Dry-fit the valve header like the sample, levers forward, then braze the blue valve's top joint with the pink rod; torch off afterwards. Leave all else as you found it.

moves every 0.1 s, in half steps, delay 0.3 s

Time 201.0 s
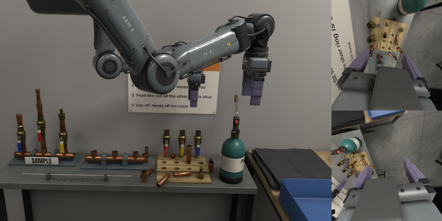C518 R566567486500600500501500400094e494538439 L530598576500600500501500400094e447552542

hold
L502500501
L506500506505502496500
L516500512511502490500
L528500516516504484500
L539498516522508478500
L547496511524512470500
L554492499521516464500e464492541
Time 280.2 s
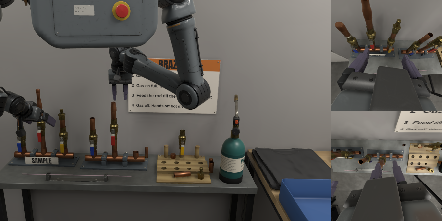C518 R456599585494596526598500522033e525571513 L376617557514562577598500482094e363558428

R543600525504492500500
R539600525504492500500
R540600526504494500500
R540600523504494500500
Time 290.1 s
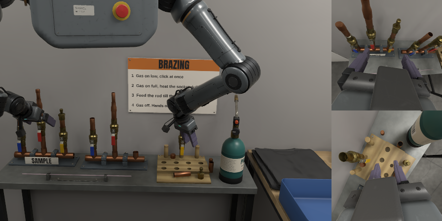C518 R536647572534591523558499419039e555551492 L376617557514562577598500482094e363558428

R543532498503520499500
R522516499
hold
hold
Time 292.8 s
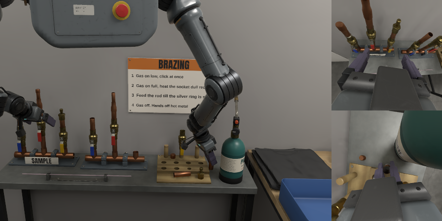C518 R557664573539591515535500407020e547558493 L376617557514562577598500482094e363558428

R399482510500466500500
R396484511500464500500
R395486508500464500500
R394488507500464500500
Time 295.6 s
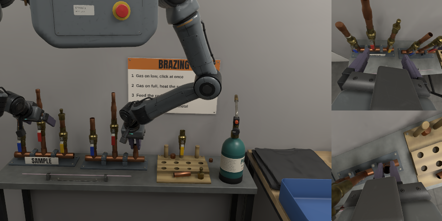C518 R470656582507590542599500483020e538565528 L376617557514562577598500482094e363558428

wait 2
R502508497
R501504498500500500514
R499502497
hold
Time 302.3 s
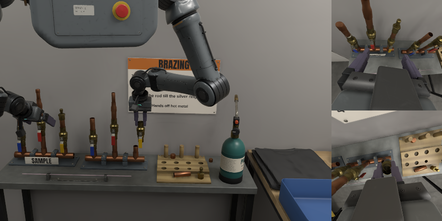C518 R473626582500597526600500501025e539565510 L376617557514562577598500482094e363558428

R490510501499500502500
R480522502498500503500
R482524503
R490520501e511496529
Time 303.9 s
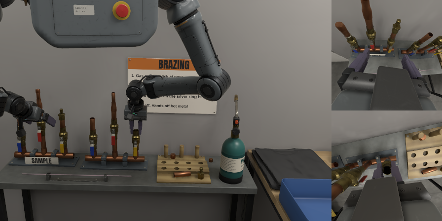C518 R470637582498597525600502501025e543563520 L376617557514562577598500482094e363558428

R500502500
R500502500500500500500
hold
hold
R501500498
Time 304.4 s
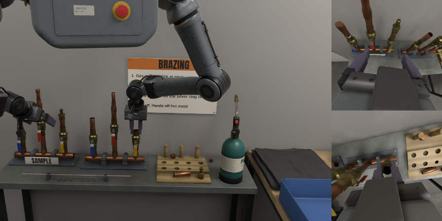C518 R470637582498597525600502501031e542564520 L376617557514562577598500482094e363558428

hold
hold
hold
R500478496
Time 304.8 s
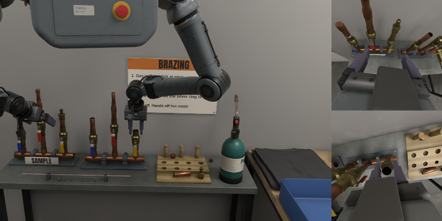C518 R470637582498597525600502501037e543564520 L376617557514562577598500482094e363558428

R507454492500496500505
R526440504501484498500
R547434518502472497500
R556442526502468497500
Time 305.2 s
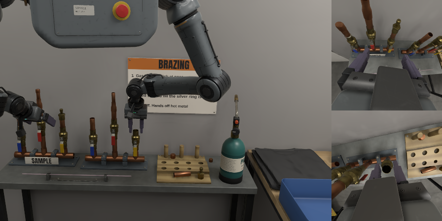C518 R470632581498597525600502502037e542564516 L376617557514562577598500482094e363558428

R553454524502470497500
R551470523502468497500
R552490522503466495500e409514493
R551512521503464495500e485504510
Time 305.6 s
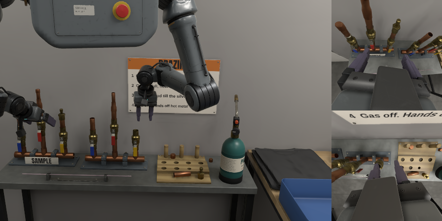C518 R481619586493596526597500524042e523569499 L376617557514562577598500482094e363558428

R546532520503462495500e568492519
R542548520503462495500e610478518
R538562518502464497500
R532576517504464498500
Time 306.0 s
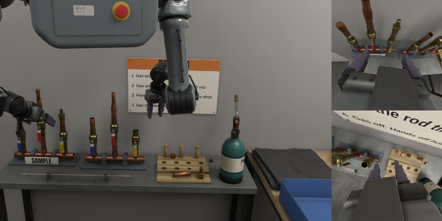C518 R492621590489596526586496550042e519571500 L376617557514562577598500482094e363558428

R530584516504462498500
R534588513504462498500
R533588515505464496500
R531588514505464496500
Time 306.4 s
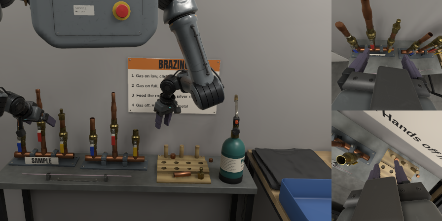C518 R500637594485596523568493573042e539565505 L376617557514562577598500482094e363558428

R531588514504462498500
R530578513502468497500
R523558509502476497500
R511534504501484498500
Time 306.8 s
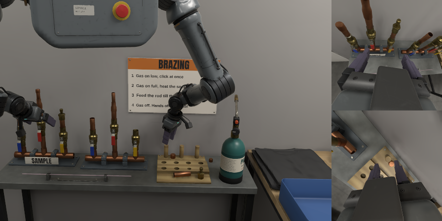C518 R507657597481596521545489589042e545562514 L376617557514562577598500482094e363558428

R506514501
hold
hold
hold
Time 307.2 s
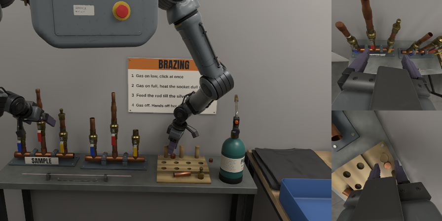C518 R511665598480596520533488594042e545562520 L376617557514562577598500482094e363558428

hold
R497514501
R496528500
R495532501
R498528503
R501516503
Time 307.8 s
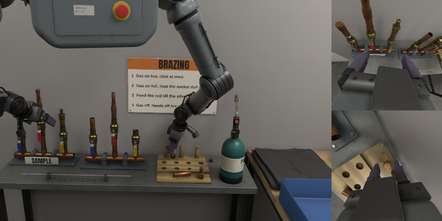C518 R511668598480596519533488594042e544563521 L376617557514562577598500482094e363558428

hold
hold
R500500500500500500460
R500500500500500500460
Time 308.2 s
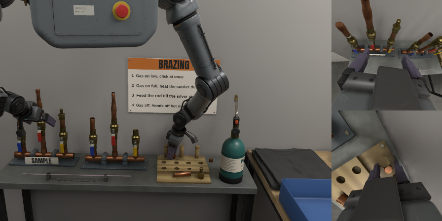C518 R510672599480596520533488594042e542564523 L376617557514562577598500482094e363558428

R500500500500500500460
hold
hold
R500500500500500500469
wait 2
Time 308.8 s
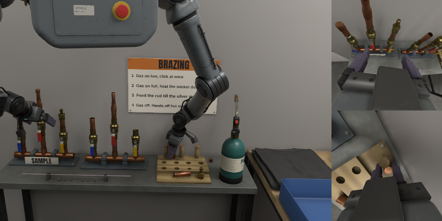C518 R510672599480596520533488594026e542564523 L376617557514562577598500482094e363558428

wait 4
R504482493
R507458488
R508434482
R504416477500502500500e534480450
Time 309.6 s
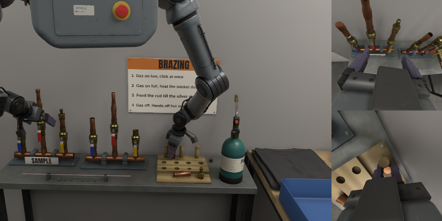C518 R510671598480596519533488594025e543563522 L376617557514562577598500482094e363558428

R497410466499504502500
R491414453499506502500
R484428437499510502500
R470446424499516502500
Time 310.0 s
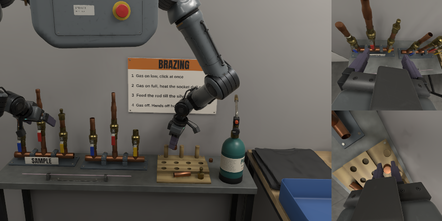C518 R511653593480596520535488593025e550559512 L376617557514562577598500482094e363558428

R455464418498520503500
R444476421498520503500
R432476430496520502500
R420474443496522502500
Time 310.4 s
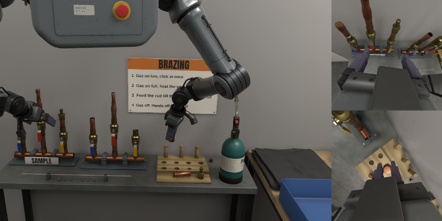C518 R505641577481596521545489589025e552555495 L376617557514562577598500482094e363558428

R411472457499522502500e461508456
R408470467499520502500e467510474
R407468477499520502500e483512506
R404466485498520503500e501518542
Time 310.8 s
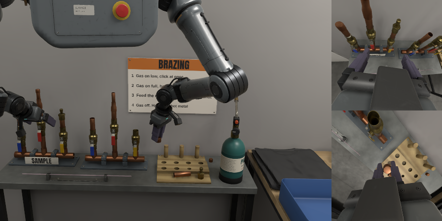C518 R488635564483596522559492580025e545555483 L376617557514562577598500482094e363558428

R403466487498520503500e512524582
R405466488499520502500
R404468490496520502500
R404470497496520502500
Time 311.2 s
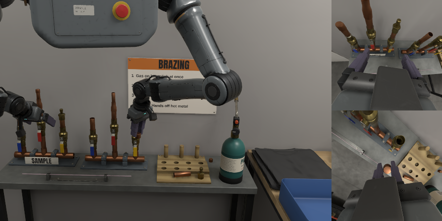C518 R467627560485596523571494570025e545559492 L376617557514562577598500482094e363558428

R404470506496520502500
R408468522498522503500
R410468535496524502500
R415472550496522502500
